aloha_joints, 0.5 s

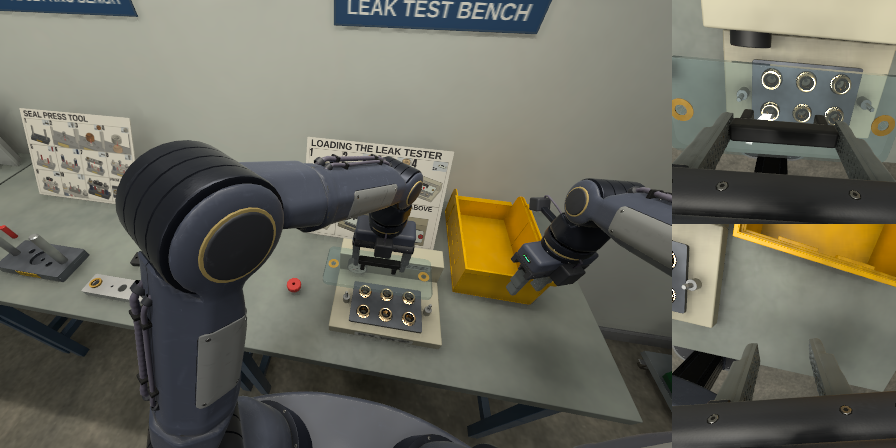R joints 3 8 -3 104 -21 67 -18, 399 -310 207, 0 0 -100, 34 -94 0, 44. L joints -54 37 -25 92 -2 64 33, 418 -20 191, 0 0 -100, -1 -100 0, 90. Torso joints 538. Base. Camera 51 12 702, 67 12 -73, 17 -99 0
[-0.950, 0.654, -0.442, 1.600, -0.036, 1.121, 0.574, 0.82, 0.052, 0.146, -0.058, 1.810, -0.370, 1.166, -0.308, 0.40, 0.538, 0.000, 0.000, 0.000]

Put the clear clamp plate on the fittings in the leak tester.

[-0.970, 0.782, -0.399, 1.662, 0.001, 0.948, 0.638, 0.73, 0.052, 0.145, -0.058, 1.811, -0.369, 1.166, -0.308, 0.40, 0.539, 0.000, 0.000, 0.000]
